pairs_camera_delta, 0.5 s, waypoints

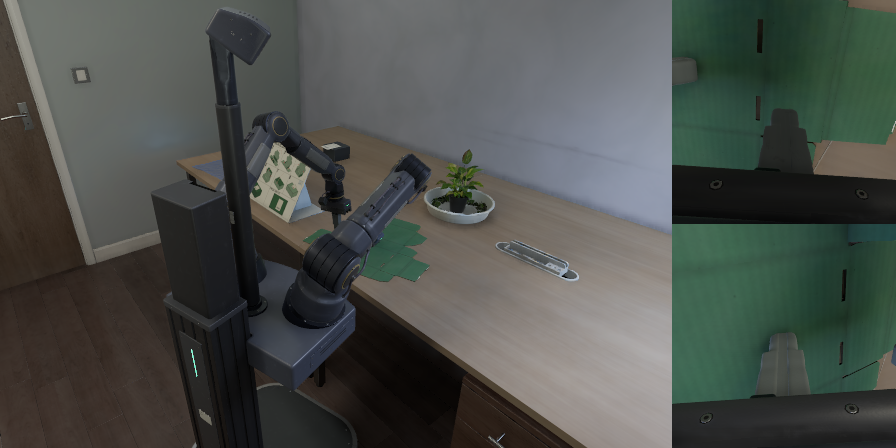R 76 86 1631, -39 64 66, -72 -66 23, 0. L 6 15 1681, 7 91 41, -81 -19 55, 0. Base. Camera 848, 0 -89 -46

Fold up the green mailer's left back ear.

R: position x=+0 y=+14 z=+3 rotation rx=-1.3 ry=+0.6 rz=-0.7 | L: position x=-6 y=-7 z=+92 rotation rx=+3.0 ry=-1.8 rz=+3.4 | base forward=+0 left=+0 turn_left=+0.0
